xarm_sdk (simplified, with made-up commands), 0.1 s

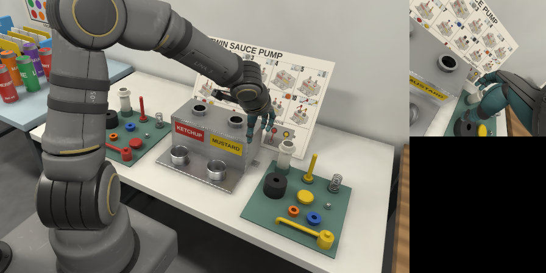R 491 -137 151, -1 0 -100, 98 -22 -1, 60, tips 12 3 105, 21 76 106, 5 76 105. Base. Camera -136 -322 616, 70 38 -60, 49 -87 2
arm.set_servo_cartesian([491.4, -137.0, 151.1, -179.7, 0.1, 77.5])
arm.set_gripper_position(636)
arm.move_thumb(12.4, 2.8, 104.8)
arm.move_index(20.5, 75.8, 105.6)
arm.move_middle(5.2, 75.6, 105.3)
base.move(0.0, 0.0, 0.0)

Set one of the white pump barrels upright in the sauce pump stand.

arm.set_servo_cartesian([529.4, -191.6, 144.2, -180.2, 0.2, 86.5])
arm.set_gripper_position(640)
arm.move_thumb(12.4, 2.3, 104.7)
arm.move_index(20.5, 76.3, 105.5)
arm.move_middle(5.2, 75.8, 105.4)
base.move(0.0, -0.1, 0.0)
